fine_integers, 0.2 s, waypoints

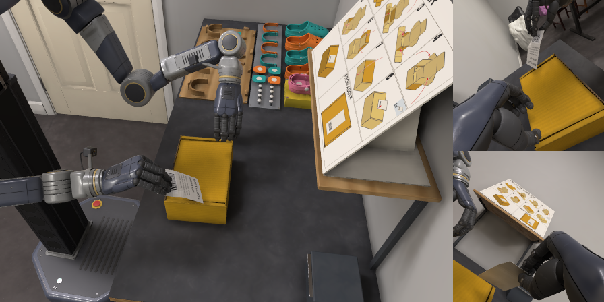R 430 -157 973, 83 18 -53, 51 13 85, 0, tips 16 32 123, 20 44 123, 5 45 124, -13 47 122, -27 49 109. L 518 70 929, -2 -12 -99, -11 99 -12, 36, tips 15 -21 124, 21 -72 125, 4 -72 125, -13 -72 122, -28 -74 109. Base. Camera 631 -633 1618, -9 67 -73, 99 16 2
43032,-15719,97325,14289,18173,9915,0,1609,3200,12326,2029,4386,12323,477,4452,12428,-1272,4690,12168,-2721,4919,10940,51764,7014,92922,1614,-31036,1920,3569,1505,-2140,12435,2110,-7184,12497,390,-7234,12504,-1258,-7212,12168,-2758,-7446,10949,0,0,0

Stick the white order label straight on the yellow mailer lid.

44827,-12160,97404,14624,17205,9522,5,1614,3707,12204,2027,4080,12220,406,4341,12314,-1272,4684,12168,-2724,4913,10940,51717,7014,92899,1493,-31013,1805,3608,1498,-2174,12433,2111,-7113,12499,417,-7289,12552,-1257,-7199,12168,-2764,-7431,10950,1,4,2
